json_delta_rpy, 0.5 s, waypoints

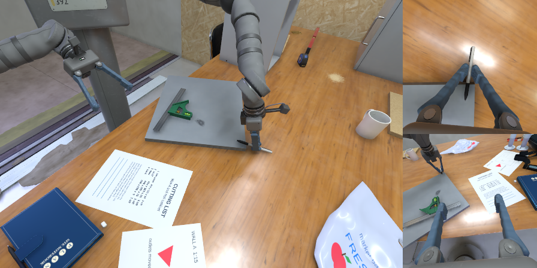R 403 42 178, 69 50 -53, 59 -81 0, 124. L 635 490 24, 16 23 -96, 83 -56 0, 8. Camera 1017 92 600, -63 28 -73, 36 93 5

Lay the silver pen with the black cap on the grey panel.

{"left": {"position": {"x": -27.8, "y": -5.1, "z": 63.2}, "rotation": {"roll": 1.5, "pitch": -0.8, "yaw": 0.0}}}
